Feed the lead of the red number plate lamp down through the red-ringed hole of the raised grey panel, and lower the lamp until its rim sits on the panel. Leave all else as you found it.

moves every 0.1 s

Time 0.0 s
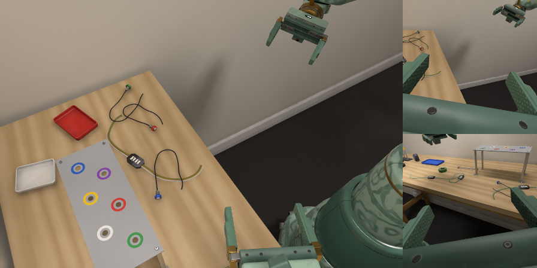C552 R558633419451517415413485547110e624575429 L527629309494518598600502506110e587577268

hold
R500499500
L500499500
Re506505499 Le504505499
Re509509498 Le507508499
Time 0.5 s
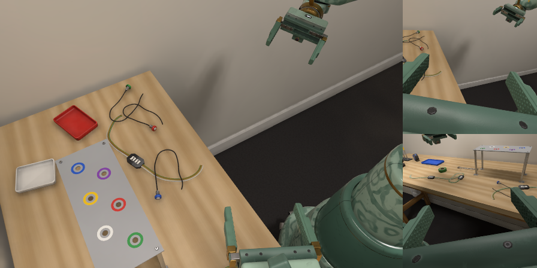C552 R558633419451517415413485547110e625575429 L527629309494518598600502506110e588577268

Re510511497 Le507510498
Re510511498 Le507510498
Re511513498 Le508512498
R500499500e512514498 Le509514497
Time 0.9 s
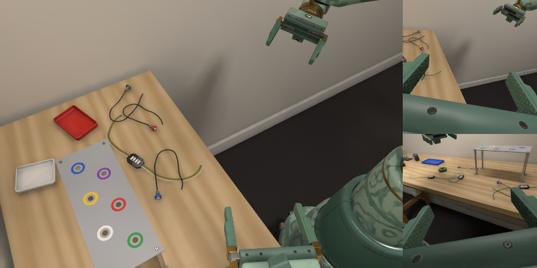C552 R558633419451518415413485547110e629580428 L527629309494519598600502506110e591582267

Re513516498 L501499500e509515497
Re512516499 Le509516496
Re512517500 Le509517496
Re513518500 L500499500e509519496
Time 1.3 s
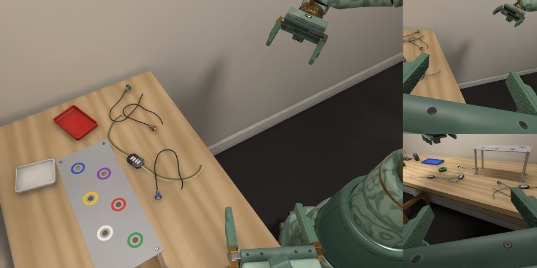C552 R558633419451518415413485547110e635587428 L527629309494519598600502506110e595589265

Re512519500 Le508519495
R500499500e512519501 Le508519494
Re511519502 Le507520494
Re510519502 Le506520494
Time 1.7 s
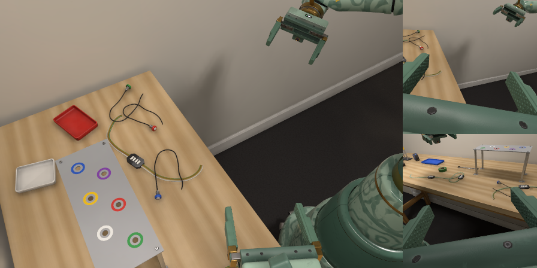C552 R558632419451518415413485547110e640596428 L527629309494519598600502506110e599598263

Re509519503 Le505519494
Re509518503 Le505519494
Re508518504 L501499500e504519494
Re508518504 Le503519494
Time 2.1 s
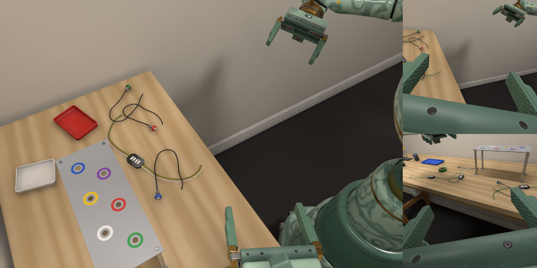C552 R558632419451518415413485547110e644604429 L527629309494519598600502506110e601606260

Re507518504 Le502519493
Re507518505 Le502519493
Re506518505 Le501519494
Re505518505 Le500519494
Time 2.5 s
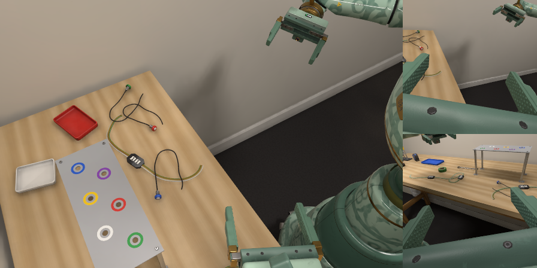C552 R558632419451518415413485547110e647612431 L527629309494519598600502506110e603614257

Re505517505 Le500518493
R500500500e504517506 L500500500e500517493
Re504517506 Le499517493
Re504517506 L501500500e499518493
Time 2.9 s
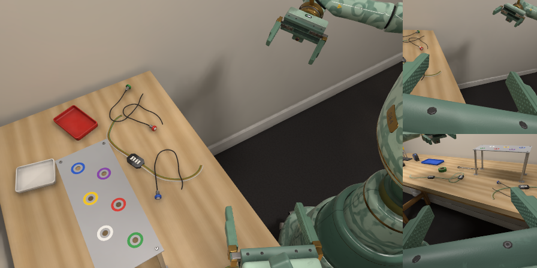C552 R558632419451518415413485547110e649619434 L527629309494519598600502506110e603622254

Re503517506 Le498518493
Re503517506 Le497518494
Re502516506 L500500501e496517494
Re502513505 Le497514495
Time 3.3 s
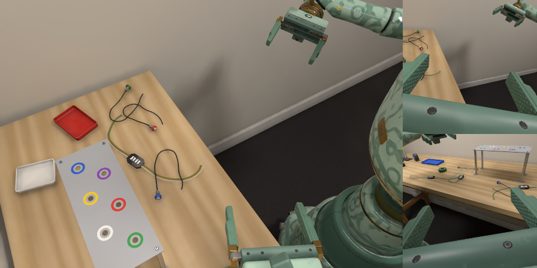C552 R558632419451518415413485547110e651627437 L527629309494519598600502506110e602630251

Re501511504 L500500500e497511496
R500500500e501509503 Le497509496
R500501500e501508503 Le498508497
Re501506502
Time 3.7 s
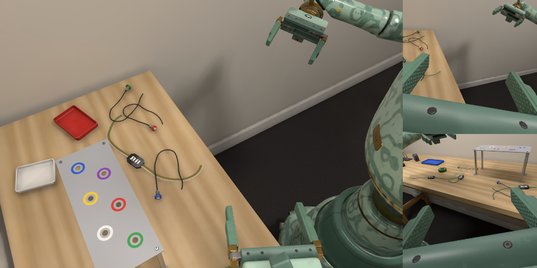C552 R558632419451518415413485547110e651631438 L527629309494519598600502506110e601634249

hold
Re500504501 Le499504499
L501501500
hold
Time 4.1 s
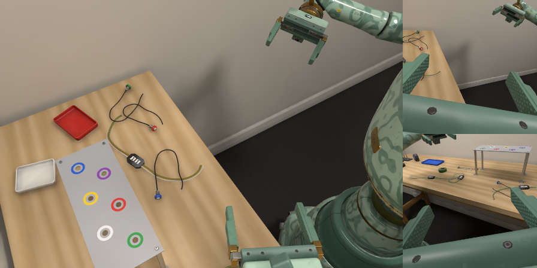C552 R558633419451518415413485547110e651632439 L527629309494518598600502506110e601636249

L500500500
hold
hold
B501501502
B503503511
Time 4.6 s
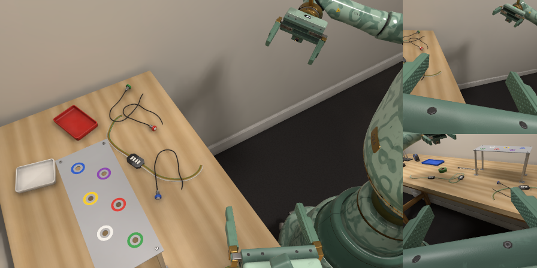C552 R557633419452518414413485546110e651632439 L527629308493518598600502507110e601636249

B507507525
B512511540
B515515553
B518518563
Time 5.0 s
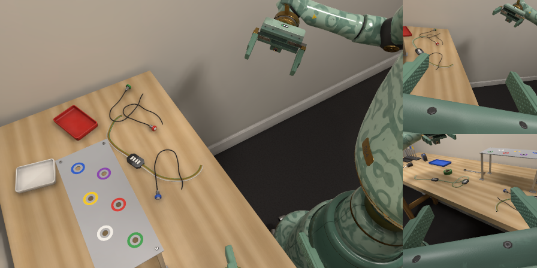C552 R543633407461517409408485536110e634632437 L526629294482518597598502518110e606636243

B519520568
B519520569
B518519566
B517517559
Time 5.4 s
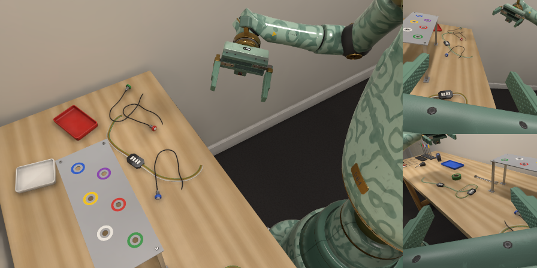C552 R520633379483518403402485514110e604632430 L528629264461518590592502539110e616636234

B514514548
B510509534
B505505518
hold
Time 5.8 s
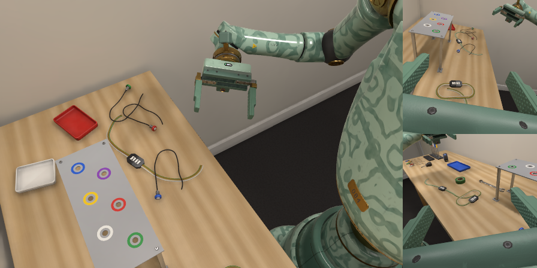C552 R513633367491518402401485506110e589632424 L531629254453518587588502547110e623636230

hold
hold
hold
hold
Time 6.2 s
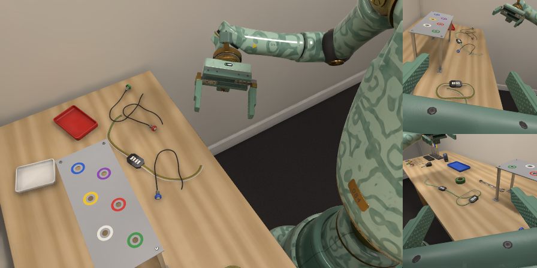C552 R513633367491518402401485506110e589632424 L531629254453518587588502547110e623636230

hold
R495499503497502499497
R488500505494506498500
R479501509491511497493
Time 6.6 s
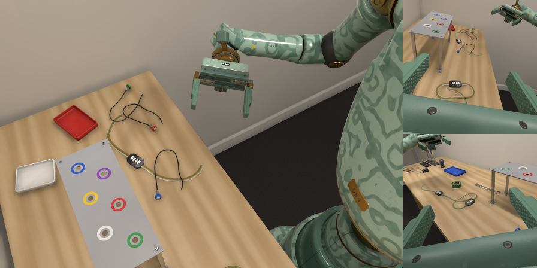C552 R509633369485512402402488513100e589633422 L531629254453518587588502547110e623636230

R471502513488516497483
R466504517489521500500e501515471
R464507517492524502493e503517464
R466508516493526503500e504516459
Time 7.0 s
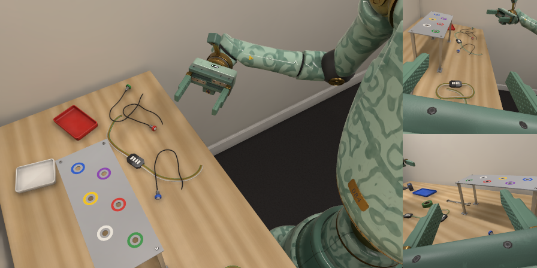C552 R495635376456497410411492544083e589639411 L531629254453518587588502547110e623636230

R468509516493527503494e505514456
R472510516492528502500e505511452
R476510515492528501494e505509449
R479509514491527500500
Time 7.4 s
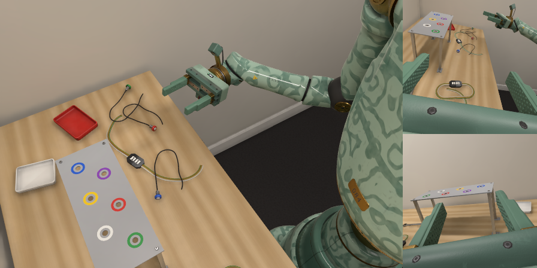C552 R483639383425486436436497576071e591644392 L531629254453518587588502547110e623636230

R482509512490525499500e503502459
R489506508494516499500e507500486
Re510499513
Re511498526
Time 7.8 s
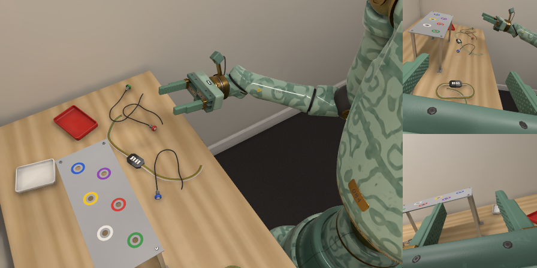C552 R479641385414482452451504587071e593644385 L531629254453518587588502547110e623636230

R497502503498505499495e509498514
R491508507494515497500
R489509508492517497500e501501474
R493505505495510499500e501500492
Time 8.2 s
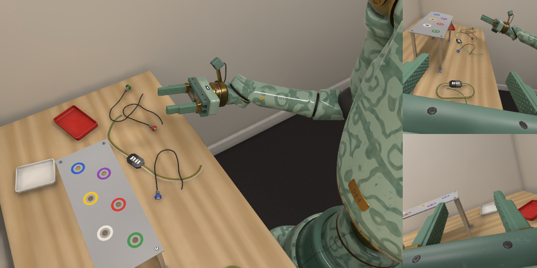C552 R476644388407482469467512594066e595644383 L531629254453518587588502547110e623636230

R498501503499504499494e504499509
R496505506498508496500e504500501
R489512509494517493494e500500485
R485518511493521489500
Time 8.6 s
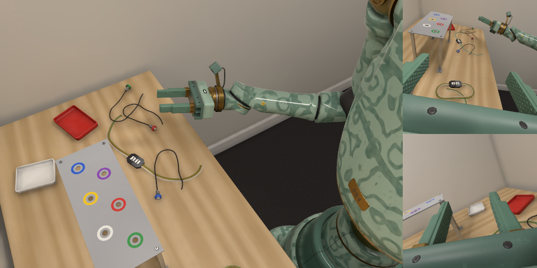C552 R472648391402488487485520597054e596644382 L531629254453518587588502547110e623636230

R485521512494521485497
R487518512496519485500
R492516510498515485500e491494566
R496519508499512485500e485492559
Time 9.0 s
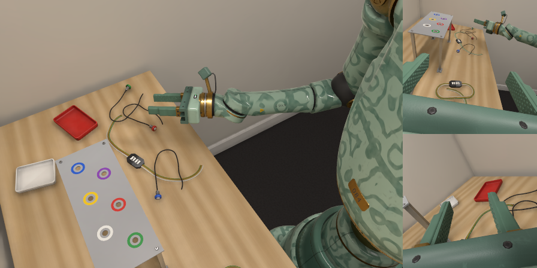C552 R467655395401509512514525596051e594643395 L531629254453518587588502547110e623636230

R496522508500511481500e479492538
R494522507500511478500e473494524
R495523506500510475500e470495515
R498523507500509473500e470497505
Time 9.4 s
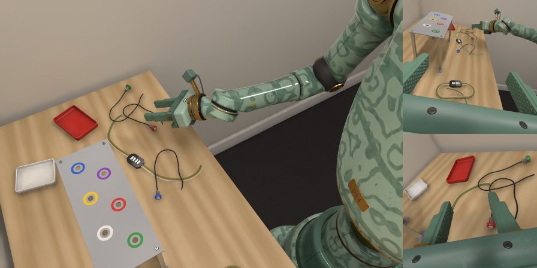C552 R465664398410536525533518593051e583640407 L531629254453518587588502547110e623636230

R500522505500508473500e470498497
R501520503500507474500
R501515502500506478500
R502510502499504485500
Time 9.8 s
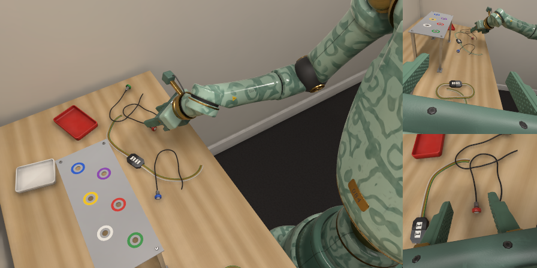C552 R465673399432565534547503588051e570639405 L531629254453518587588502547110e623636230

R502505501499502491500
hold
R500500500
hold
R500500500500500500489
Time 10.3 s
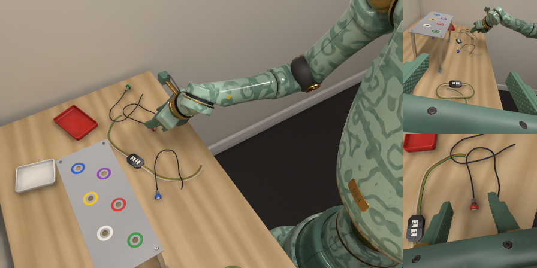C552 R465674399438571534548500587051e567639405 L531629254453518587588502547110e623636230

R500503501500503500500
R501509501500507500483
R501515500500509501500
R500520500500509501500
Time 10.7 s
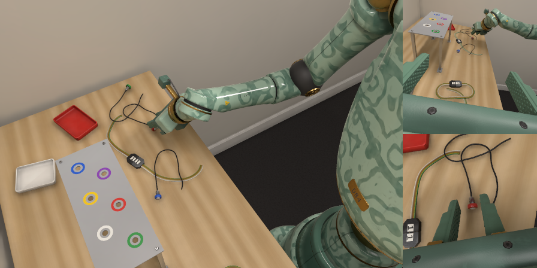C552 R466678400441571539556500583029e567640401 L531629254453518587588502547110e623636230

R500519500500507500500
R501515500
R501509500
hold
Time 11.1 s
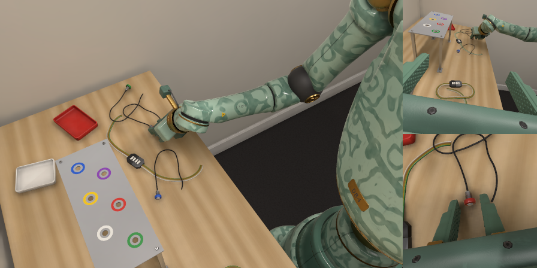C552 R466685400444571543561500579029e566640397 L531629254453518587588502547110e623636230

hold
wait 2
R500500500
R499502501
R498504501
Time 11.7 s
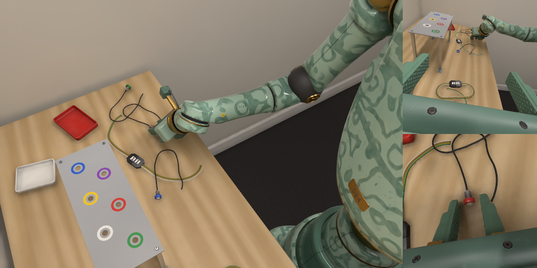C552 R465685400444571543561500579029e566640397 L531629254453518587588502547110e623636230

R498505501
R499505501
R499505500
R499505500
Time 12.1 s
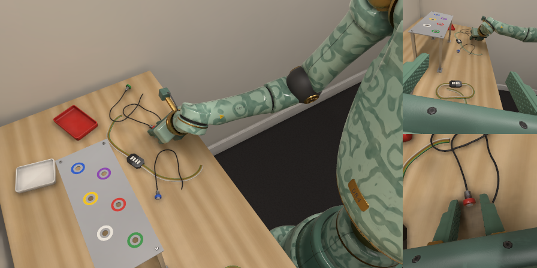C552 R465687400444571543561500579029e565640396 L531629254453518587588502547110e623636230

R500500500
hold
hold
R501500500
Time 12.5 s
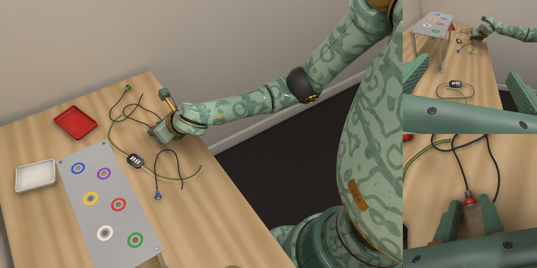C552 R465687400444571543561500579029e565640396 L531629254453518587588502547110e623636230

hold
hold
R500500500500500500497
hold
hold
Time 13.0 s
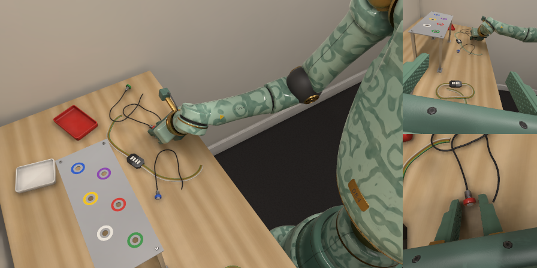C552 R465687400444571543561500579026e565640396 L531629254453518587588502547110e623636230

R500500500500500500497
hold
R500500500500500500497
hold
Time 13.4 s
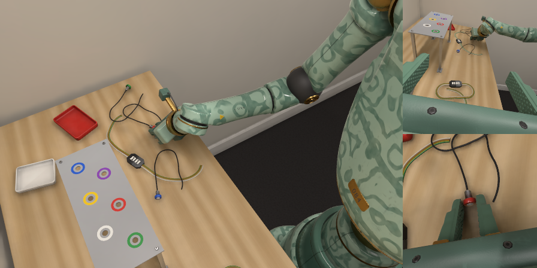C552 R465687400444571543561500579020e565640396 L531629254453518587588502547110e623636230

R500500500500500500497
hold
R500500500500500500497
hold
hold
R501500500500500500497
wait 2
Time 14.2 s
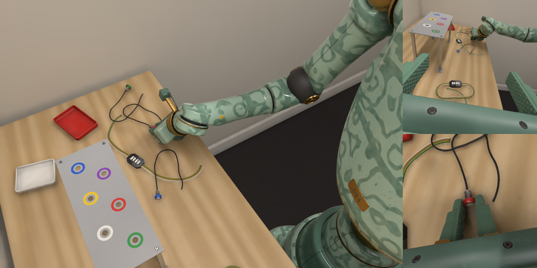C552 R465687400444571543561500579017e565640396 L531629254453518587588502547110e623636230

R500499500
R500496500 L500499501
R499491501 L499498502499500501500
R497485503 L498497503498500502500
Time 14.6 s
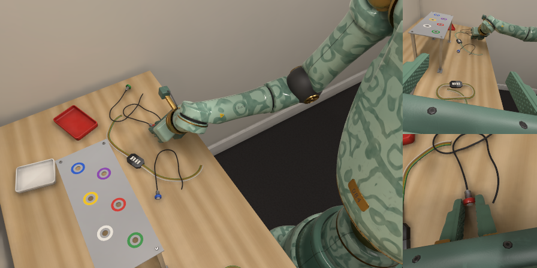C552 R465685400444571543561500579017e565640396 L531629254453519586588503547110e623636230

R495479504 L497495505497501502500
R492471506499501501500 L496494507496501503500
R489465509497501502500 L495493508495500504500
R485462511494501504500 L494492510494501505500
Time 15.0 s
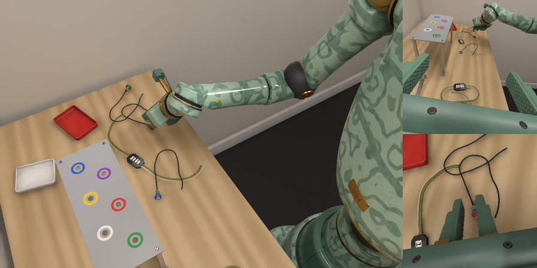C552 R461672403442571541561504579014e562639399 L528626258453522586588511546110e621636230

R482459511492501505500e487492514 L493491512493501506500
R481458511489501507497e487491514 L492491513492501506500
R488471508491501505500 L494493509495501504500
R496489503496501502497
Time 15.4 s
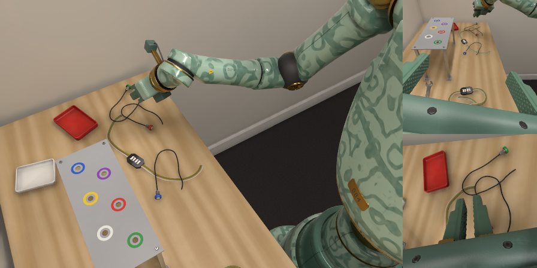C552 R454658407438571533562519576006e558636404 L526623262453526584588521543110e616637231

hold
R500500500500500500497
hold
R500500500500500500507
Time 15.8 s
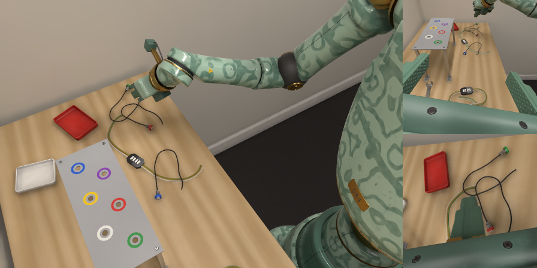C552 R454658407438571533562519576000e557636404 L526623262453526584588521543110e616637231

R502502499501499500500
R504507498502497499509
R506515496504495498500
R509523494506492497510
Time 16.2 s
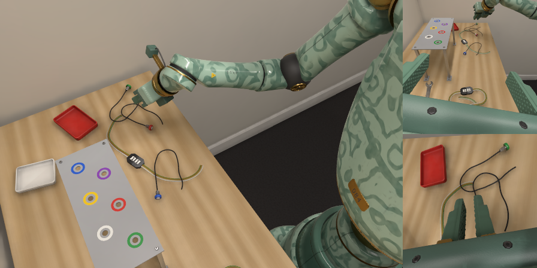C552 R456662406437571532558514580024e559636404 L526623262453526584588521543110e616637231

R512529492507490497500
R514532491507489497506
R513532492507490497500
R510529493506493497500
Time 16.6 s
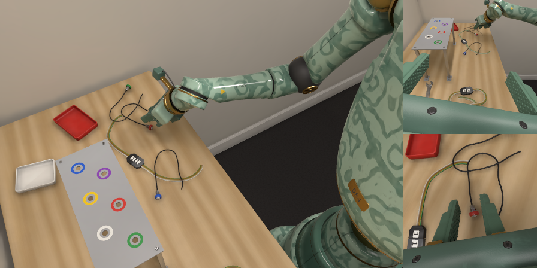C552 R461676402436571531546503589030e566639404 L526623262453526584588521543110e616637231

R508525495503496498500
R505520497501497499500e505501500
R503515499e502501500
R502510500e501501498
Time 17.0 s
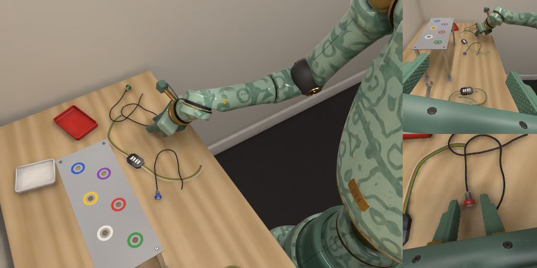C552 R463684401436571530542500591030e568639403 L526623262453526584588521543110e616637231

R501505500e501501498
hold
R501500500
hold
hold
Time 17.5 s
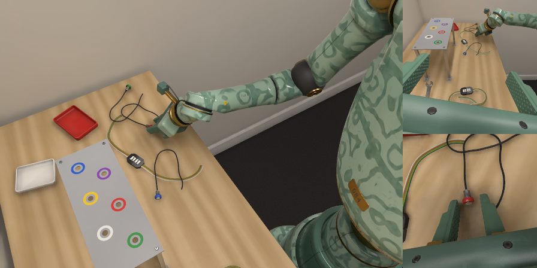C552 R463685401436571530542500591030e569640402 L526623262453526584588521543110e616637231

R499501500
R498502500
R497504499
R498505500
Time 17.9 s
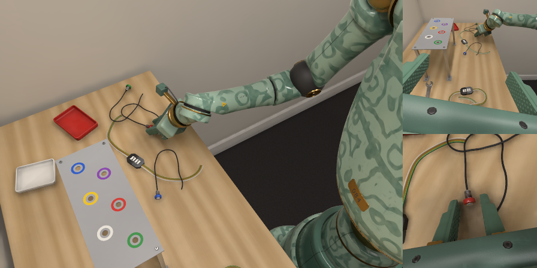C552 R462687401436571530543500590030e568640402 L526623262453526584588521543110e616637231

R498505500
R498504500
R500500500
hold
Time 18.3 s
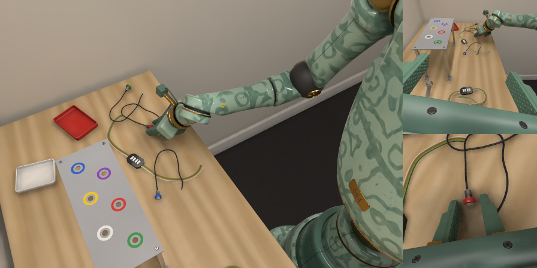C552 R462687401436571530543500591030e567640401 L526623262453526584588521543110e616637231

hold
hold
hold
hold
R500500501500500500497
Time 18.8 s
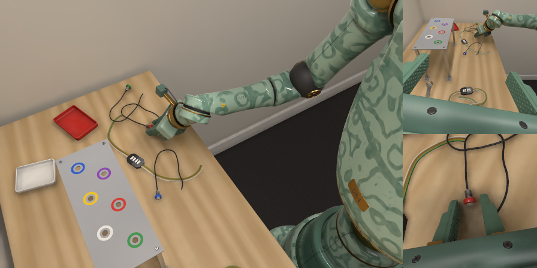C552 R462687401436571530543500591030e567640401 L526623262453526584588521543110e616637231

hold
R500500500500500500497
hold
R500500500500500500497
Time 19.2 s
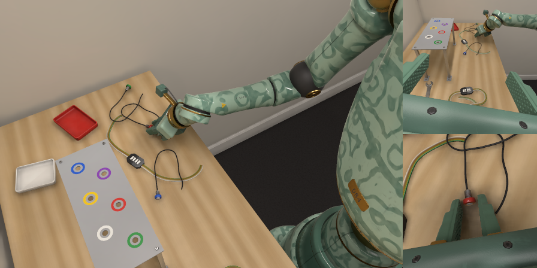C552 R462687401436571530543500591023e567640401 L526623262453526584588521543110e616637231

hold
R500500500500500500497
hold
R500500500500500500497
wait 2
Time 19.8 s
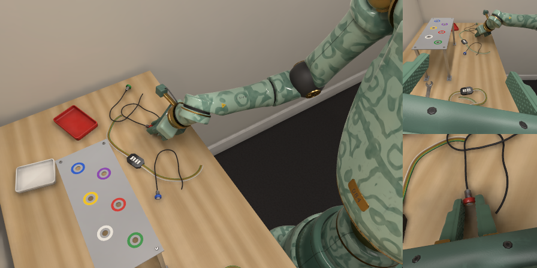C552 R462687401436571530543500591017e567640401 L526623262453526584588521543110e616637231

R500500500500500500497
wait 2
R500496501 L500499501
R499491501 L499499502499500501500
R498484503 L498498503498500502500
R496478504500500501500 L498498504498500502500
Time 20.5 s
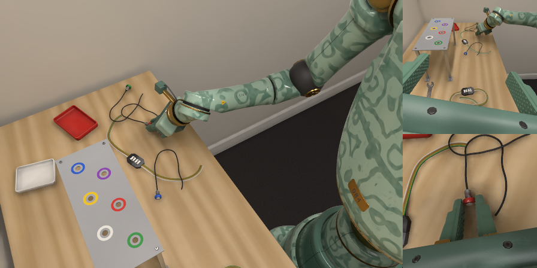C552 R462684401436571530543500590017e567639402 L525623262452527584588523543110e616637231

R493471507499501501500 L497497505497501502500
R490465510497501502500 L496497507496501503500
R487461512494501503500 L495496508495501504500
R486459514491502503500 L494495510494501505500
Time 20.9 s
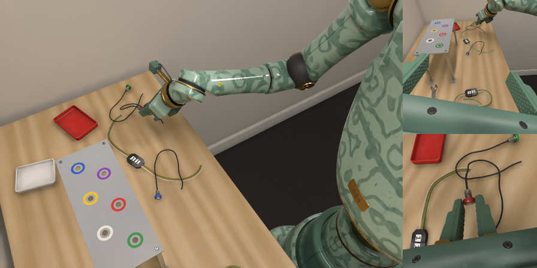C552 R458669405434570527544506590017e564637407 L523622265452529583587529540110e613638231

R484456513487503504500e486489516 L493496511493501505500
R483454513484504505500e485491508 L492496512493501506500
R484450513481505506500e482500479 L492495513492501507500
R486448511478505505500e475503459 L491494514491501507500e485503509
